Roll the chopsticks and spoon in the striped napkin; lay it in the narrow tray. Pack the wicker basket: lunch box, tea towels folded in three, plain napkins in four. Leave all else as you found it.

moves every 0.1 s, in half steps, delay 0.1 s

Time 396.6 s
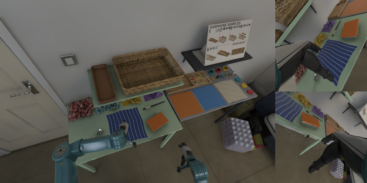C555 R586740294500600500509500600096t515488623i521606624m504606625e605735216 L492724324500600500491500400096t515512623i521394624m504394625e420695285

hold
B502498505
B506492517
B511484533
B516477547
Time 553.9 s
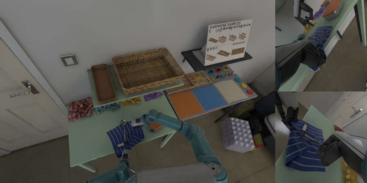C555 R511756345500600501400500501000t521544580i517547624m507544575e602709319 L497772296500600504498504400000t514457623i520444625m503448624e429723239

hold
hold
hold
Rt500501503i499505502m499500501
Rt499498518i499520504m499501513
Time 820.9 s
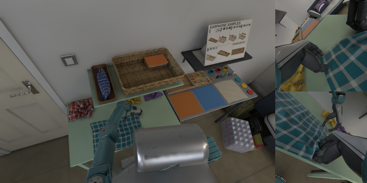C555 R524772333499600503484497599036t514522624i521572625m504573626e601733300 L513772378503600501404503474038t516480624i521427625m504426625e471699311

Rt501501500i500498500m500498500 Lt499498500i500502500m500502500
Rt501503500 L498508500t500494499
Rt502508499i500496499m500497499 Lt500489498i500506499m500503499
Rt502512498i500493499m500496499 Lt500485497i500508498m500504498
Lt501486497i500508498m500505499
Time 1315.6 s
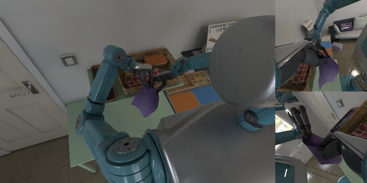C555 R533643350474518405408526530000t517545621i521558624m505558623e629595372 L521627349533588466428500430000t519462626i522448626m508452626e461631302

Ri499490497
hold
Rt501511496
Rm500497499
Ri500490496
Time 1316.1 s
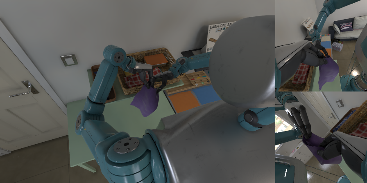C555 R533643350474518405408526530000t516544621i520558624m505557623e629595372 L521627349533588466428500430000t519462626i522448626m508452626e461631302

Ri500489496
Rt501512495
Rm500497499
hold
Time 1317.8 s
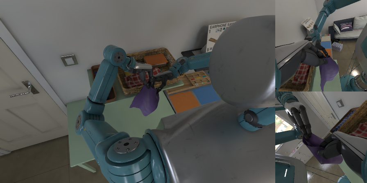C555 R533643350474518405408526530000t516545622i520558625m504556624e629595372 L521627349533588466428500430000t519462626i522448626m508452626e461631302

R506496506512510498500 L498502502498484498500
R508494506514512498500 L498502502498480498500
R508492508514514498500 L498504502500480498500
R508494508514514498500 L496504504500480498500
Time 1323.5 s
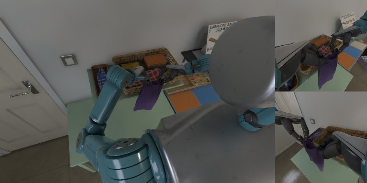C555 R539638362444568453442509581000t516545622i520558625m504556624e652590364 L520632356556583500499500400000t519462626i522448626m508453625e462642287

Re506564482
Re504566480
Re499568478
Re495570476
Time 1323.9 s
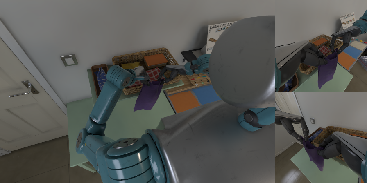C555 R539638362444568453442509581000t516545622i520558625m504556624e654603361 L520632356556583500499500400000t519462626i522448626m508453625e462642287

Re489568474
Re485572470
Re479576464
Re479558472
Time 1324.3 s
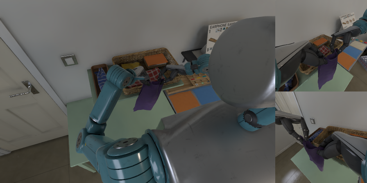C555 R539638362443567452442509581000t516545622i520558625m504556624e652618355 L520632356556583500499500400000t519462626i522448626m508453625e462642288

hold
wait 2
R500500500
hold
hold
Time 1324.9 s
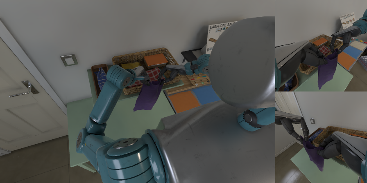C555 R539638362443567453442509581000t516545622i520558625m504556624e650626352 L520632356556583500499500400000t519462626i522448626m508453625e462642288

hold
hold
hold
hold
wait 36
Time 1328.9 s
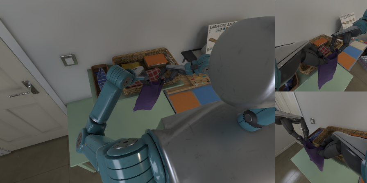C555 R539638362443567453442509581000t516545622i520558625m504556624e650625352 L520632356556583500499500400000t519462626i522448626m507453625e462642288

hold
R502498504506506496500 L500502504500492498500
R502494508510512492500 L498504506500484496500
R502492510510514490500 L498504506500482496500
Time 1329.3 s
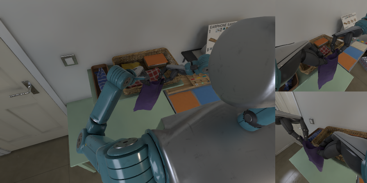C555 R539637362443570456445508583000t516545622i520558625m504556624e650625352 L520632357557582502502500400000t519462626i522448626m507453625e462642287

R502492510510514490500 L500504508502482496500
R502494512510516490500 L500506508502480496500
R502494512510516490500 L500506508500480496500
R500492512512514490500 L498506510500482498500
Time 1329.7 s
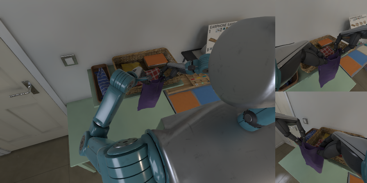C555 R540636365444577468455505589000t516545622i520558625m504556624e647625354 L520633359558580510516501401000t519462626i522448626m507453625e465645286

R500492510512514490500 L498508510500482498500
R500492512510514490500 L500508510500480496500
R500494510510512492500 L500506508500482496500
R500496506506508494500 L500504504500488498500
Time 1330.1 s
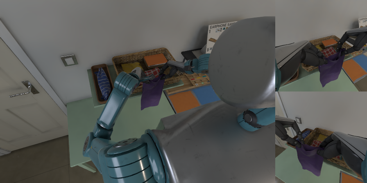C555 R540635368448583479465501594000t516545622i520558625m504556624e642625356 L520634361559579518530500405000t519462626i522448626m507454625e468647285

R500498502 L500502502500496500500
L500500500
hold
hold
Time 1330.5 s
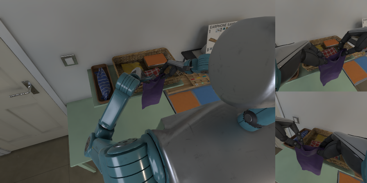C555 R540635369449584482467500594000t516545622i520558625m504556624e640625357 L520635362558579520533500406000t519462626i522448626m507454625e469648285

hold
hold
hold
hold
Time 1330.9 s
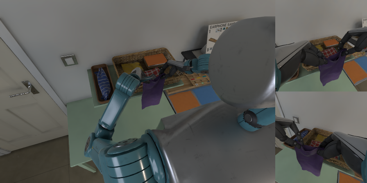C555 R540635369449584482467500594000t516545622i520558625m504556624e640625357 L520635362558579520533500406000t519462626i522448626m507454625e469648285

hold
hold
hold
hold
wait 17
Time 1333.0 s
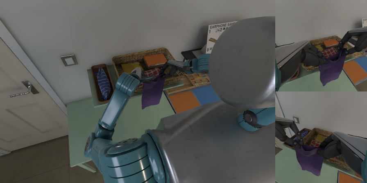C555 R540635369449584482467500594000t516545622i520558625m504556624e640625357 L520635362558579520533500406000t519462626i522448626m507454625e469648285

hold
hold
hold
hold
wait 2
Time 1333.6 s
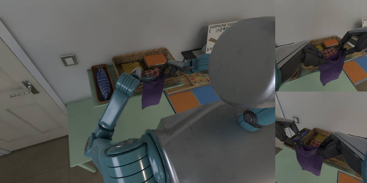C555 R540635369449584482467500594000t516545622i520558625m504556624e640625357 L520635362558579520533500406000t519462626i522448626m507454625e469648285

hold
hold
hold
hold
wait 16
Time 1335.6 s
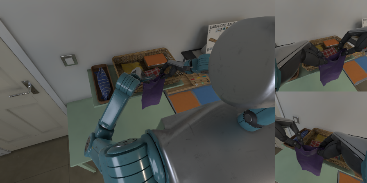C555 R540635369449584482467500594000t516545622i520558625m504556624e640625357 L520635362558579520533500406000t519462626i522448626m507454625e469648285

hold
hold
hold
hold
hold
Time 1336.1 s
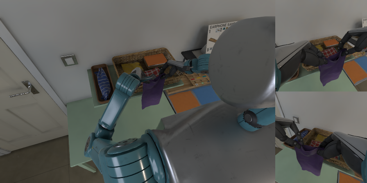C555 R540635369449584482467500594000t516545622i520558625m504556624e640625357 L520635362558579520533500406000t519462626i522448626m507454625e469648285

hold
hold
hold
hold
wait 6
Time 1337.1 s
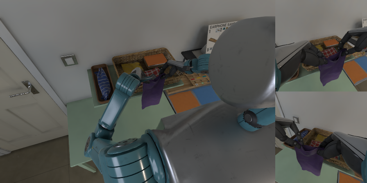C555 R540635369449584482467500594000t516545622i520558625m504556624e640625357 L520635362558579520533500406000t519462626i522448626m507454625e469648285

hold
hold
hold
hold
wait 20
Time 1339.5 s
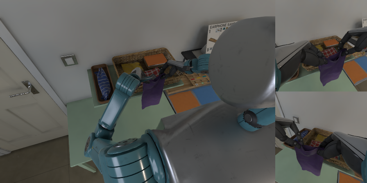C555 R540635369449584482467500594000t516545622i520558625m504556624e640625357 L520635362558579520533500406000t519462626i522448626m507454625e469648285

hold
hold
hold
hold
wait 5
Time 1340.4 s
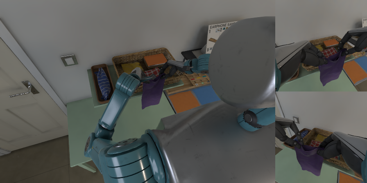C555 R540635369449584482467500594000t516545622i520558625m504556624e640625357 L520635362558579520533500406000t519462626i522448626m507454625e469648285

hold
hold
hold
hold
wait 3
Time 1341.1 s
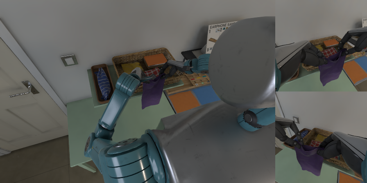C555 R540635369449584482467500594000t516545622i520558625m504556624e640625357 L520635362558579520533500406000t519462626i522448626m507454625e469648285

hold
hold
hold
hold
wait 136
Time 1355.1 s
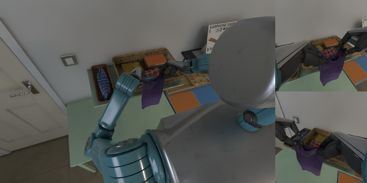C555 R540635369449584482467500594000t516545622i520558625m504556624e640625357 L520635362558579520533500406000t519462626i522448626m507453625e469648285

hold
hold
hold
hold
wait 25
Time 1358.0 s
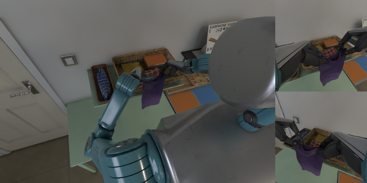C555 R540635369449584482467500594000t516545622i520558625m504556624e640625357 L520635362558579520533500406000t519462626i522448626m507453625e469648285

hold
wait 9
R500484500504500502500 L500484500502500502500
R500468500506500502500 L500468500506500502500
R500460502506500502500 L500460502508500502500
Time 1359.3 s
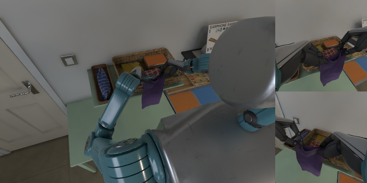C555 R540632369448584483467498594000t516545622i520558625m504556624e640625357 L520633362558579521533501406000t519462626i522448626m507453625e469647285

R500460502506500504500 L500460502508500502500
R500460502508500504500 L500460502506500502500
R500460502508500502500 L498460502506500504500
R500460504506500502500 L498460504508500504500
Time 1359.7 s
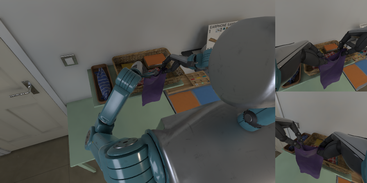C555 R540624369446583488467493594000t516545622i520558625m504556624e639622360 L520624362557579525533507406000t519462626i522448626m507453625e469645290

R498460504506500502500 L498460504508500502500
R500460504508500502500 L500460504506500502500
R500458506508500504500 L498460504506500502500
R500456508506500504500 L498458508508500502500
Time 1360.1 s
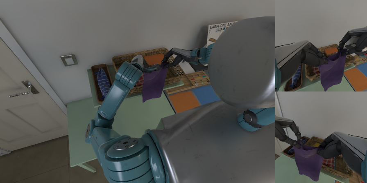C555 R540615370445583492467487594000t516545622i520558625m504556624e636618363 L519615363555578529533512406000t519462626i522448626m507453625e469641296

R498456508506500502500 L498454510508500504500
R496452512506500502500 L496452512506500504500
R496450514506500502500 L494450514506500502500
R496452518506500502500 L494452518506500502500
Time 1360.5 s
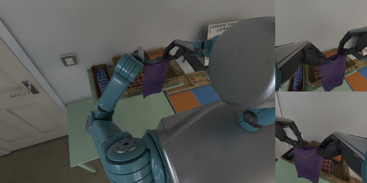C555 R539605373444583496468483593000t516545622i520558625m504556624e634614366 L519606366553578533532518407000t519462626i522448626m507453625e469636304

R494456520508500504500 L494456520506500502500
R495466522508500504500 L494466520508500502500
R493474524506500502500 L493476522508500502500
R491484528 L491484526
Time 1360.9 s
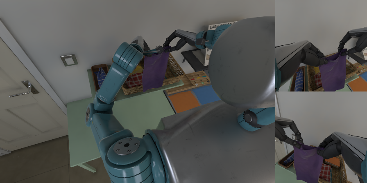C555 R538597377442582500468477592000t516545622i520558625m504556624e631609368 L517597370552577537532523408000t519462626i522448626m507453625e469630310

R491490532 L489490532500500500500
R489492538e498490504 L487494538498500500500
R487494542498500500500e496488504 L485494542
R485496546 L483494546
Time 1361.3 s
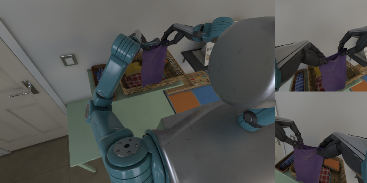C555 R536595385442582500468477592000t516545622i520558625m504556624e630607369 L515595377552577537532523408000t519462626i522448626m507453625e468627312

R485496548 L483496548498500500500
R483496550498500500500 L483498550
R483496550 L483496550
R485498548 L483498548500498498500
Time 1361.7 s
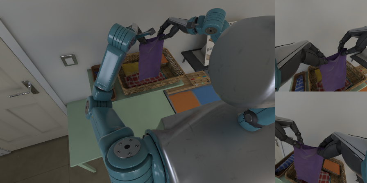C555 R532594395443582499467479592000t516545622i520558625m504556624e627605370 L511594388552577536531521408000t519462626i522448626m507453625e468623315

R485498544500500500500 L485498544498498498500e490478508
R487502542498502500500 L485502542e480472506
R485504542496502498500 L483502542496500498500e488474508
R485508544494500498500 L485508542496500498500e500482512
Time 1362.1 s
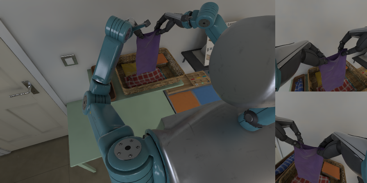C555 R529594405443582498468480593000t516545622i520558625m504556624e624603371 L508594397553577535532519407000t519462626i522448626m507453625e467619317

R487508544494500500500 L485510542496500498500
R487514542496500498500 L487514542496500498500
R487512540496502498500 L487514540496500498500e498480508
R487516536496502498500 L487516536496498498500e490476506
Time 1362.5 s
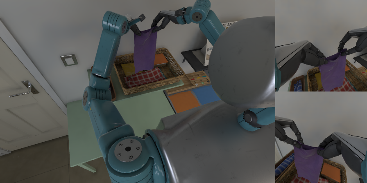C555 R526596414445583494467485593000t516545622i520558625m504556624e619602372 L506597407555578531532515406000t519462626i522448626m507453625e468615320

R489518534496500498500 L487518532496498498500e494480506
R491518530496500498500 L489518530494500498500
R493518526494500500500 L493518526494500498500
R493520522494500498500 L495518522494500498500
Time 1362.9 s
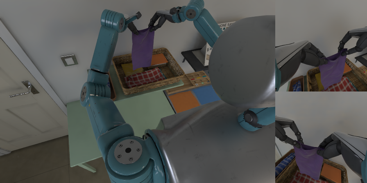C555 R524600421446583491467489594000t516545622i520558625m504556624e615601372 L503600413556578528532511406000t519462626i522448626m507453625e467611321

R494520518494500498500 L492520518496500498500e498490504
R494518516494502498500 L492520516496500498500e494488502
R494522516494502498500 L492522514494498498500e494488502
R494522514494500498500 L494524514494498498500
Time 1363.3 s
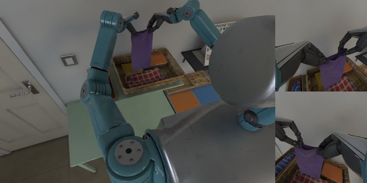C555 R523604424447584487467494594000t516545622i520558625m504556624e612600372 L502605417557578525532507406000t519462626i522448626m507453625e467609322

R496524512494500498500 L494526512494500498500
R498526510494500498500 L498526510492500498500
R498526506494500498500 L498524506494500498500
R498516504 L498516502496500498500
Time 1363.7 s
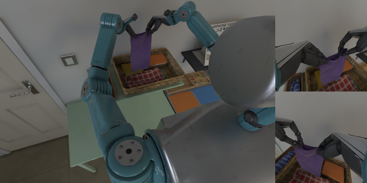C555 R522610427448584483467499594000t516545622i520558625m504556624e609601372 L501610420558579521533501406000t519462626i522448626m507453625e468608323

hold
hold
hold
R502500500
hold
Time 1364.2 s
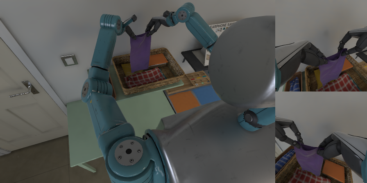C555 R522611427448584482467500594000t516545622i520558625m504556624e608601372 L501611420558579520533500406000t519462626i522448626m507453625e468608323

hold
hold
hold
hold
hold
hold
hold
hold
hold
hold
hold
hold
hold
R500500500
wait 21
R498506504 L498508504
